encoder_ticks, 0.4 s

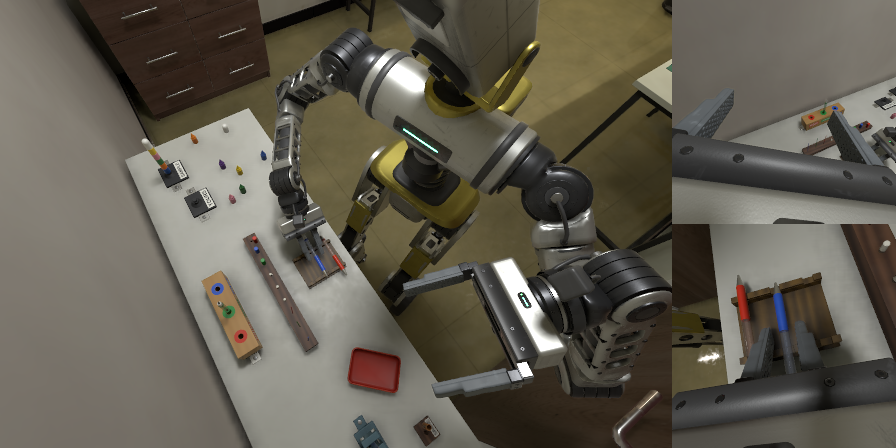R joints -8 43 -28 127 -125 58 -34, 296 -94 825, 21 65 -73, 95 -31 0, 26. L joints 41 48 10 143 -103 86 5, 383 189 1244, 77 -56 -31, -64 -71 -30, 110. Torso joints 442. Base. Camera 499 133 1634, -34 -27 -90, -67 74 3
1956,2539,1730,3493,624,2705,1656,26,2512,2590,2160,3677,876,3032,2106,110,442,0,0,2048

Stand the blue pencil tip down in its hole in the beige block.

1956,2540,1730,3494,624,2705,1656,0,2512,2590,2160,3677,876,3032,2106,110,442,0,0,2048
